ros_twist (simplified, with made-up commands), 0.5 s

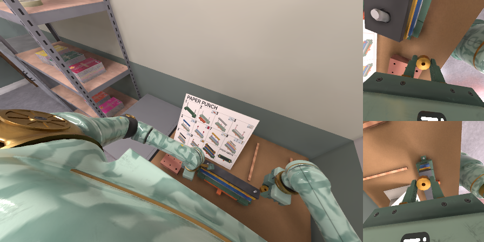R 336 -210 215, 0 0 -100, -100 1 0, 33. L 258 98 111, 0 -1 -100, -98 -18 0, 33. Base. Camera 77 41 788, 53 33 -78, 53 -85 0

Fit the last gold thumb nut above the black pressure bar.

right_twist: {linear: {x: -0.008, y: 0.018, z: 0.002}, angular: {x: 0.00, y: 0.00, z: 0.00}}
right_gripper: {position: 0.025}
left_twist: {linear: {x: 0.000, y: 0.000, z: 0.000}, angular: {x: 0.00, y: 0.00, z: 0.00}}
left_gripper: {position: 0.025}
cmd_vel: {linear: {x: 0.000, y: 0.000}, angular: {z: 0.000}}
